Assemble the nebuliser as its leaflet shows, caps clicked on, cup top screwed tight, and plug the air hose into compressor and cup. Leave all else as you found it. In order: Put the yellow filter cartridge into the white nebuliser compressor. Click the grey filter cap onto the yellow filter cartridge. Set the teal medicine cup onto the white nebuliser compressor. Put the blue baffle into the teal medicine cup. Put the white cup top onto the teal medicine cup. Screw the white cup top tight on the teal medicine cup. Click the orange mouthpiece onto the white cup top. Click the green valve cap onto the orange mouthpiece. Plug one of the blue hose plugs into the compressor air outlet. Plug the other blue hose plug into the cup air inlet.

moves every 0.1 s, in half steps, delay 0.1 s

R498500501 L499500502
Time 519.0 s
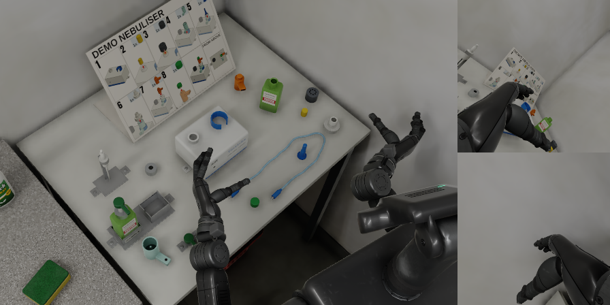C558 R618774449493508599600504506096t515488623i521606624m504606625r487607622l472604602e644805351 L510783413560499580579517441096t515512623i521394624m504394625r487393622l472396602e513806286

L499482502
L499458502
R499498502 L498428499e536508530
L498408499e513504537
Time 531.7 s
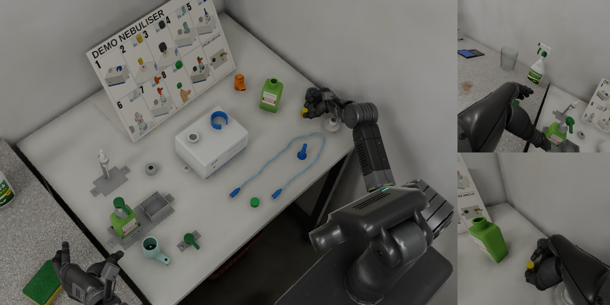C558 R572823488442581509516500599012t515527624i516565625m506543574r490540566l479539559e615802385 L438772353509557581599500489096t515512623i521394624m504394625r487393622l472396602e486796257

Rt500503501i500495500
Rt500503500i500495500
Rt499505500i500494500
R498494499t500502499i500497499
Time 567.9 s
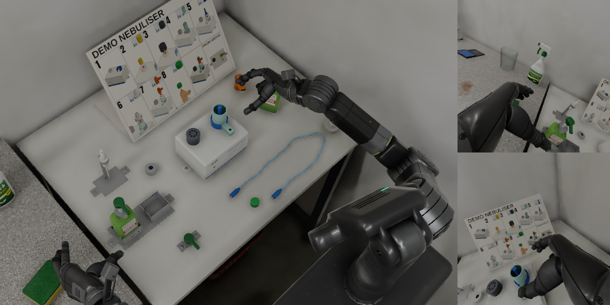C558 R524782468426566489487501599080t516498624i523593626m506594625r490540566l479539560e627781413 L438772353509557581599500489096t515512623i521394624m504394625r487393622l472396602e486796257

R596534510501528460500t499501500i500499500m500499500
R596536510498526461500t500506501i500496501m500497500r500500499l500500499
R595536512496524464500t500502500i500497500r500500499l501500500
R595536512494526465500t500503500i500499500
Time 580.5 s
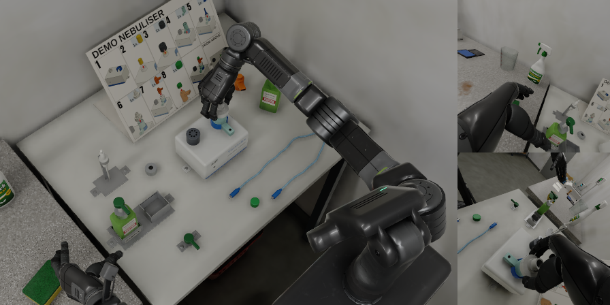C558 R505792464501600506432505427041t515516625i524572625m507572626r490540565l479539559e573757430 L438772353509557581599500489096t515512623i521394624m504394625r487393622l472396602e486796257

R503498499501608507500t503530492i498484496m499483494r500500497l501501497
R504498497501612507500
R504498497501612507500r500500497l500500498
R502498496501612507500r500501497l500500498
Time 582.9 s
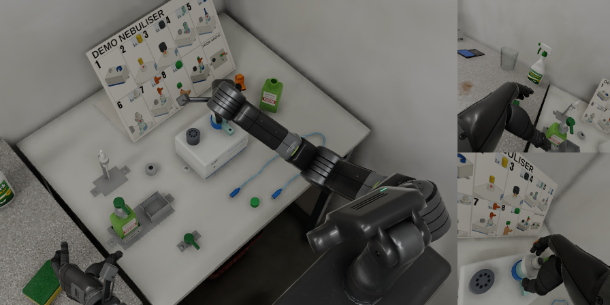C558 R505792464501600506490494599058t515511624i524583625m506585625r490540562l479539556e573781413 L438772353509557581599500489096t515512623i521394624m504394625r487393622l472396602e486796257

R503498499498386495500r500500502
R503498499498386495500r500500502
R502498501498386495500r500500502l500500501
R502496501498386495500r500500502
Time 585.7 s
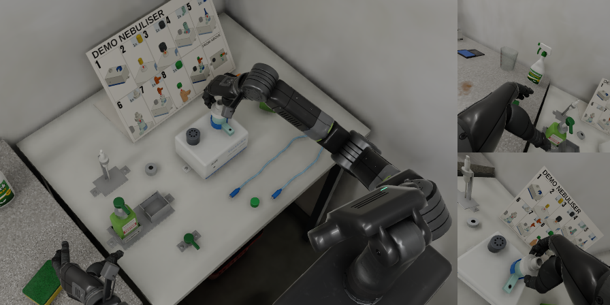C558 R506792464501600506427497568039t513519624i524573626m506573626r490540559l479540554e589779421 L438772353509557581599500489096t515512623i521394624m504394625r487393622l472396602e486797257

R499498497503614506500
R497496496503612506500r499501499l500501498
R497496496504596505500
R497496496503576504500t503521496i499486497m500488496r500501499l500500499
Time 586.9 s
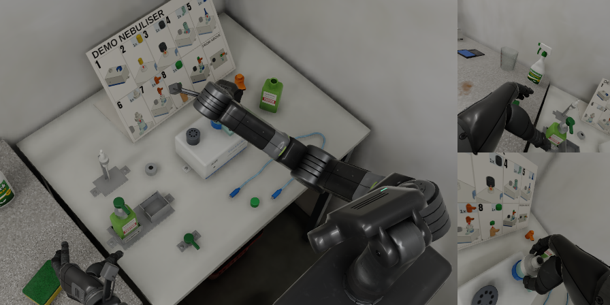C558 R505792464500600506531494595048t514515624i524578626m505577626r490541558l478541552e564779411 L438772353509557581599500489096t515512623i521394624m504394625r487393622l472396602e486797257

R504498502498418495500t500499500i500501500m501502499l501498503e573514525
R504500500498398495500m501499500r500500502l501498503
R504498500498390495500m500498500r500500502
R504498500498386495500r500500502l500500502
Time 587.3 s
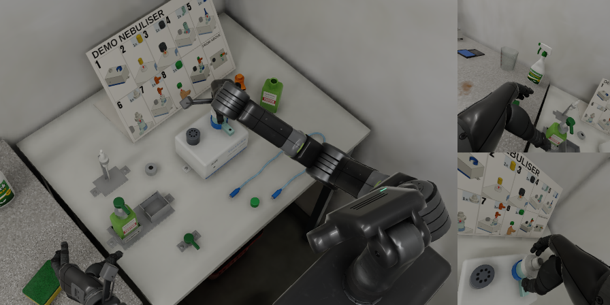C558 R505792464501600506481494598057t515511624i524582625m506583625r491540562l479539556e577781415 L438772353509557581599500489096t515512623i521394624m504394625r487393622l472396602e486797257

R502496501498386495500r500500502
R502498501498386495500r500500502l500500501
R502498501498386495500l500500501
R502496501498388495500r499500502
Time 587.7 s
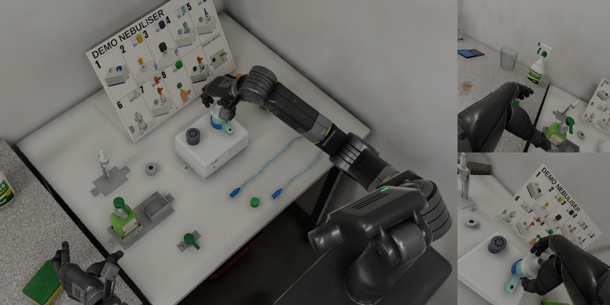C558 R505792464502600506417498556056t515511624i524582625m506583625r491540564l479538558e590778422 L438772353509557581599500489096t515512623i521394624m504394625r487393622l472396602e486797257

R502496501497388496500l500501501
R500496500497388496500
R500498500498386495500
R498496499498390495500t500503500i500497500m500497500
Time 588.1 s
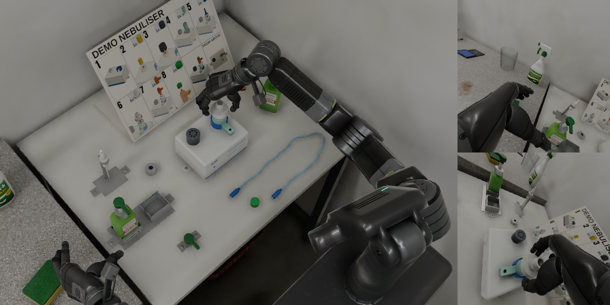C558 R506792464501600507402503482056t515511624i524582625m506583625r490540566l478539559e589768429 L438772353509557581599500489096t515512623i521394624m504394625r487393622l472396602e486797257

R501496498498404495500t500505500i500495500m500495500
R501496498498426495500t500505500i500495500m500495500
R504496497499456497500t500505500i500495500m500495500
R504496497500482500500t500504500i500495500m500495500
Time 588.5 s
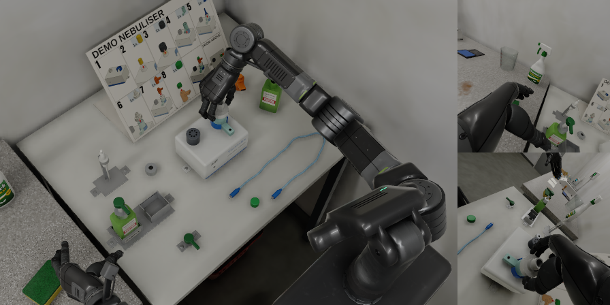C558 R505792464501600506434505425048t515515624i524578625m506578625r490540566l478539559e573755431 L438772353509557581599500489096t515512623i521394624m504394625r487393622l472396602e486797257

Rt500499500i500495500m500495500
Ri500498500m500495500
Rt501505500i500498500m500498500
R502498501500514500500t501517498i499493499m500494498r500501498l501500498
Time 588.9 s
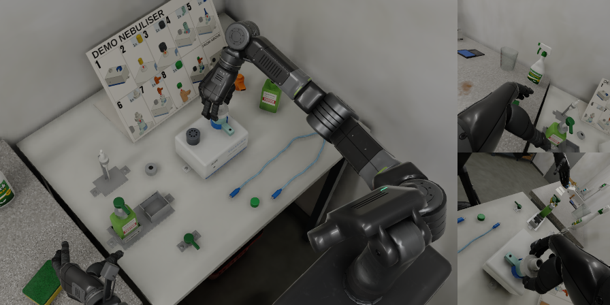C558 R505792464500600506440505420044t515515624i524574626m506573626r490540566l478539559e571753431 L438772353509557581599500489096t515512623i521394624m504394625r487393622l472396602e486797257

R502498501502538501500t502527494i499488497m500489496r500500497
R502498501503566504500t502529492i499486496m500487495l501501497
R503498499502588505500t502529492i498484496m499485495r500500497
R503498499501600507500r500500497l501500498
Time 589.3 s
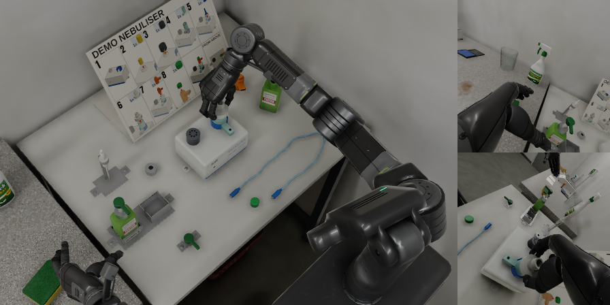C558 R505792464501600507423505436040t515518624i524573625m506573625r490540564l479539557e578759431 L438772353509557581599500489096t515512623i521394624m504394625r487393622l472396602e486797257

R501498498501606507500r500500497l500500498
R501496498501606507500r500500497l500500498
R501496498500606509500
R501496498500600509500t503528493r500501497l500501498e510540472
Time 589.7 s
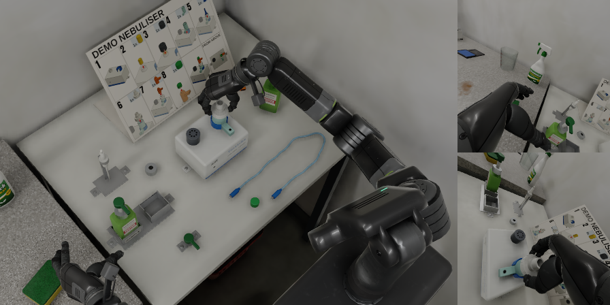C558 R505792464502600506400502502039t514519624i524573625m505573625r490540560l479540554e591770428 L438772353509557581599500489096t515512623i521394624m504394625r487393622l472396602e486797257

R501496498501590507500
R499496497502576505500
R499496497502562505500t503527493i498483496r500501498l500501498
R501496498502554505500
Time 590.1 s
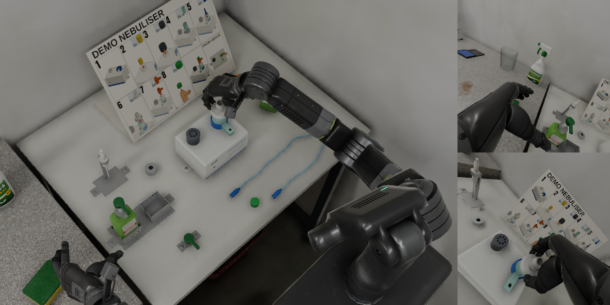C558 R505792464501600505420498560039t514519624i524574625m505573626r490541558l478541552e591777423 L438772353509557581599500489096t515512623i521394624m504394625r487393622l472396602e486796257

R501496498503550504500
R501496498503550504500r500502499
R501496498503550504500
R501496498503550504500
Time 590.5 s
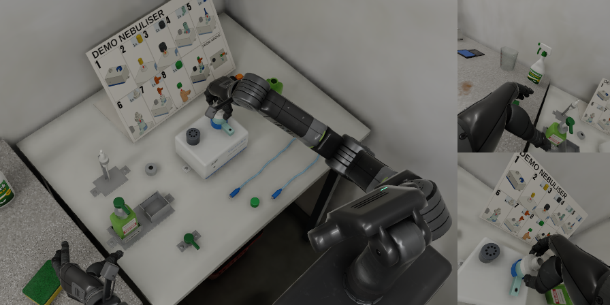C558 R505792464501600505447496585039t514519624i524574625m505573626r490542556l478542551e586779420 L438772353509557581599500489096t515512623i521394624m504394625r487393622l472396602e486796257

R501496498503550504500
R501496498503550504500
R501496498503550504500t507527493m500483494
R503496499504550502500
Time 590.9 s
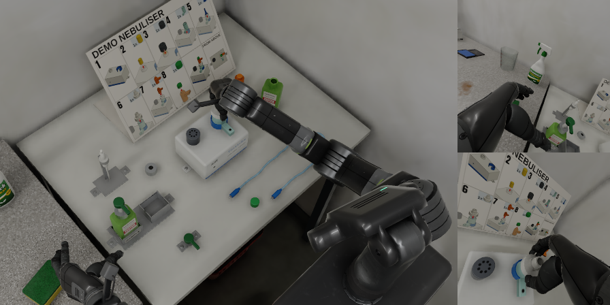C558 R505792464501600505479495598039t511519624i524573625m506574626r490543556l478542551e578780416 L438772353509557581599500489096t515512623i521394624m504394625r487393622l472396602e486796257

R504496497504550502500
R502496496503550504500
R502496496503552504500t510527494
R504496497502542501500
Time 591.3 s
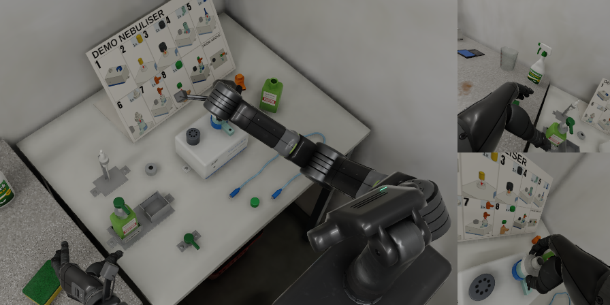C558 R505792464500600505513495599039t508520623i524573625m507574626r490543556l478542551e569779413 L438772353509557581599500489096t515512623i521394624m504394625r487393622l472396602e486796257

R504498497500496500500t517527494m499481493
R504498497t520527493
hold
hold
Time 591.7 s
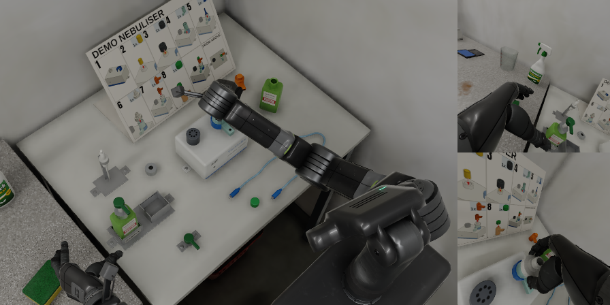C558 R505792464500600505519495598039t508520624i525572625m507574626r490543556l478542551e568779413 L438772353509557581599500489096t515512623i521394624m504394625r487393622l472396602e486796257

Rt517528492m498482493
Rt515524494i497486496m498484494
Rt507510499i499494499m499493498
R501500498t500499500i500501500m501500500
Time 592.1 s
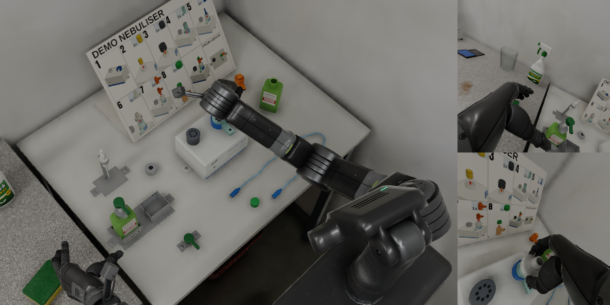C558 R505792464500600505519495598039t509519624i525573625m507574626r490543556l478542551e568779413 L438772353509557581599500489096t515512623i521394624m504394625r487393622l472396602e486796257

Rm501501500
R501498498t501498500i500502500m500502500
R501496498t501498500i500502500m500502500
Rt501496500i500504500m500504500
R501480498t504492500i499509500m500509499r500499502l500499501
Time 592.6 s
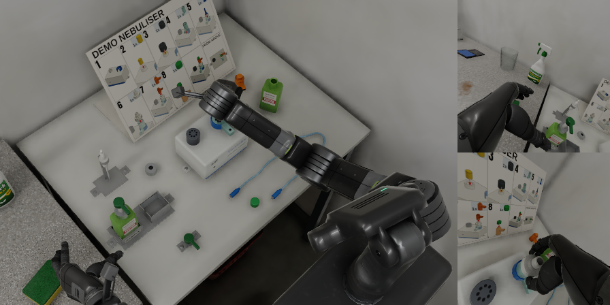C558 R505792464500600505520495598045t508517624i525575626m507577626r490543556l478542551e567779413 L438772353509557581599500489096t515512623i521394624m504394625r487393622l472396602e486796257

R504460497t505493501m499507499r500498506l501498505
R504436497r500498504l500498504
R502426496t503499501m499500500r500498506l501499506
R499430497t502500500r500499505e463482492
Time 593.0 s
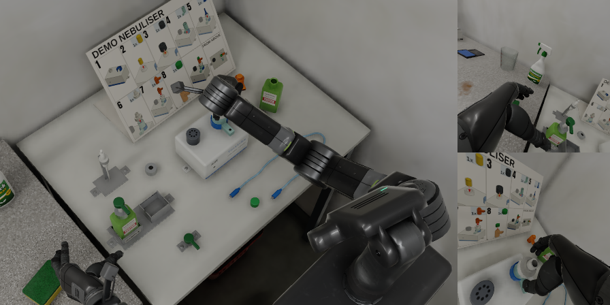C558 R505785464500600505520495598060t513509624i524584626m507585625r490541560l478540554e566776414 L438772353509557581599500489096t515512623i521394624m504394625r487393622l472396602e486796257

R502446496l501500504e453496473
R502470496l500500502e465502472
Ri499500500r500500501e486500488
Rr500500501
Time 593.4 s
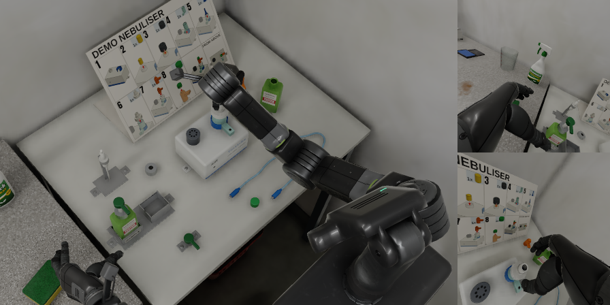C558 R505775463500600505520495598060t515509624i524584626m506585625r490540565l479539559e558774411 L438772353509557581599500489096t515512623i521394624m504394625r487393622l472396602e486796257

R504500500
hold
Ri500501500
Rt500496501i499505501m499490497
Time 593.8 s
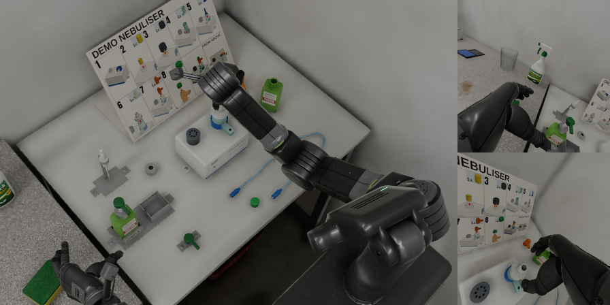C558 R505774463500600505520495598060t515509624i523584626m506585625r490540566l478539559e558774411 L438772353509557581599500489096t515512623i521394624m504394625r487393622l472396602e486796257

Rt500489501i496513501m499471483
Rt501483500i494517499m499463465
Rt500483498i493515497m500473459
Rt500489498m501487470
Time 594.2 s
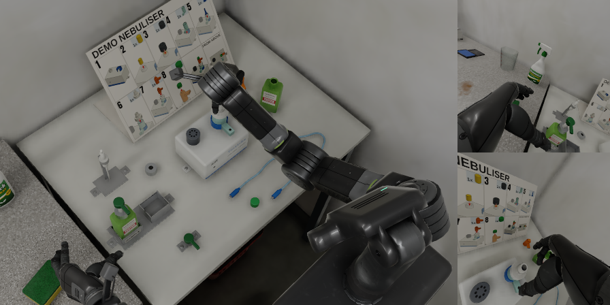C558 R505774463500600505520495598065t515495625i519600626m505550599r490540566l478539559e558774411 L438772353509557581599500489096t515512623i521394624m504394625r487393622l472396602e486796257

Rm501496487
Rm501498493
Rm500500495
R504498505
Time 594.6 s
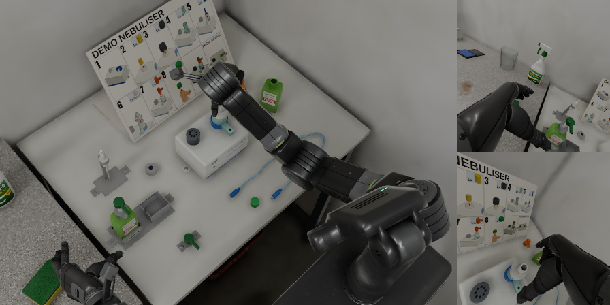C558 R505774463500600505520495598072t515488623i515606624m506543577r490540566l478539559e558774411 L438772353509557581599500489096t515512623i521394624m504394625r487393622l472396602e486796257

R509498525502506505500
R520498565505518512500
R538500613508532520500
R558502648508540527500
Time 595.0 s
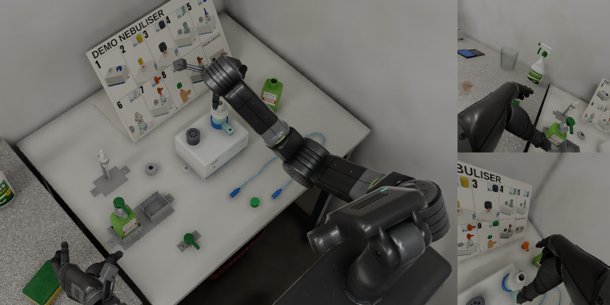C558 R507774471496600507528494596072t515488623i515606624m506543574r490540566l478539559e559773412 L438772353509557581599500489096t515512623i521394624m504394625r487393622l472396602e486796257

R574506664510544532500
R580508648512542533500
R574508621512536529500
R555504581508526523500
